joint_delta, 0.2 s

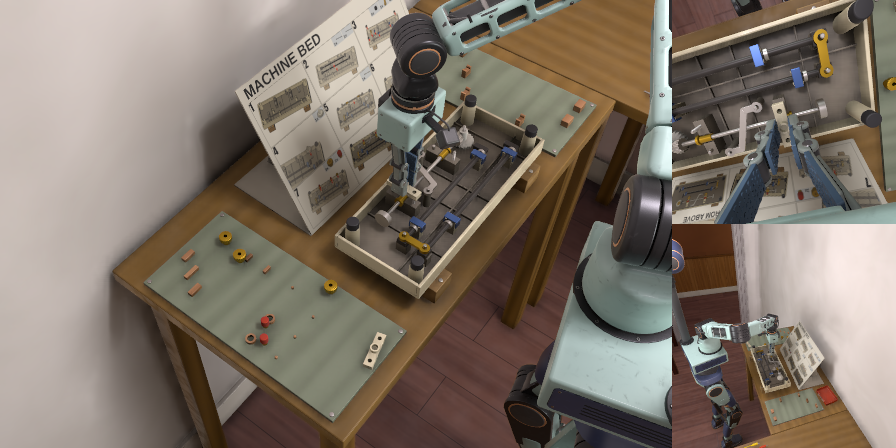R joints 81 64 79 123 -72 67 50, 399 -154 109, 1 0 -100, 25 97 0, 14. Torso joints 442. Base. Camera 160 663 1093, 25 -56 -79, -92 -40 -1

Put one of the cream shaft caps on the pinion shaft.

R494507482502485488506486 B500500500
